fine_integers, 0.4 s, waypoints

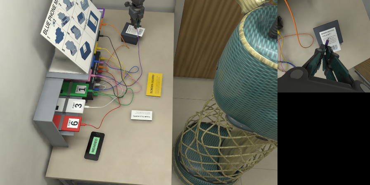R 730 -331 179, 10 -7 -99, -56 -83 0, 6. Base. Camera 298 850 1396, 17 -50 -85, -95 -33 0
72955,-33108,17895,29672,-9045,1847,577,0,0,0

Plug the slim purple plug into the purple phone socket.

77085,-36787,17392,30318,-2986,6151,7,-2,0,2
